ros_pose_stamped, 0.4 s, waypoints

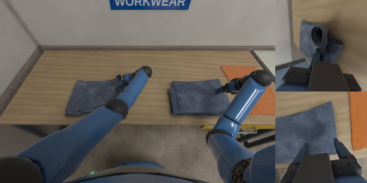R 533 -521 932, 34 0 -94, 0 -100 0, 84. L 629 123 866, 3 77 -64, 0 -64 -77, 14. Base. Head 0 55. Camera 103 0 1550, 57 0 -82, 0 -100 0
right_pose: {position: {x: 0.5333, y: -0.5210, z: 0.9324}, orientation: {x: -0.985, y: -0.001, z: -0.173, w: 0.002}}
right_gripper: {position: 0.0842}
left_pose: {position: {x: 0.6286, y: 0.1230, z: 0.8663}, orientation: {x: -0.905, y: 0.006, z: -0.016, w: 0.424}}
left_gripper: {position: 0.0138}
base: {forward: 0.0000, left: 0.0000, turn_left: 0.000}
head: {pan: 0.000, tilt: 0.958}

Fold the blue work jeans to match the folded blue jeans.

right_pose: {position: {x: 0.5332, y: -0.5211, z: 0.9324}, orientation: {x: -0.985, y: -0.001, z: -0.173, w: 0.002}}
left_pose: {position: {x: 0.6281, y: 0.1189, z: 0.8673}, orientation: {x: -0.907, y: 0.006, z: -0.015, w: 0.421}}
left_gripper: {position: 0.0468}
head: {pan: 0.002, tilt: 0.959}
